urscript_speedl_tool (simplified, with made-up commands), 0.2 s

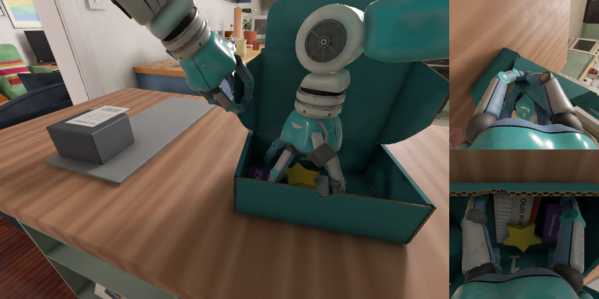R 127 230 272, 0 100 -1, -52 1 86, 126, tips 0 -73 123, 73 0 123, 0 80 120, -80 0 120. L 26 118 351, 53 75 39, 0 -46 89, 1, tips 0 7 122, 7 0 122, 0 -8 123, -7 0 122. Base. Head 20 31. Camera 1105, 0 52 85, 100 0 0

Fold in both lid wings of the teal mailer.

right: speedl(in_tool([-0.004, -0.001, 0.042, 0.00, 0.00, 0.00]), a=5)
right: rq_move(0)
right: set_thumb([0.000, 0.000, 0.000])
right: set_index([0.000, 0.000, 0.000])
right: set_middle([0.000, 0.000, 0.000])
right: set_ring([0.000, 0.000, 0.000])
left: speedl(in_tool([0.000, 0.000, 0.000, 0.00, 0.00, 0.00]), a=5)
left: rq_move(255)
left: set_thumb([0.000, 0.000, 0.000])
left: set_index([0.000, 0.000, 0.000])
left: set_middle([0.000, 0.000, 0.005])
left: set_ring([0.000, 0.000, 0.000])
set_base([0.000, 0.000, 0.00])
set_head([0.00, 0.00])
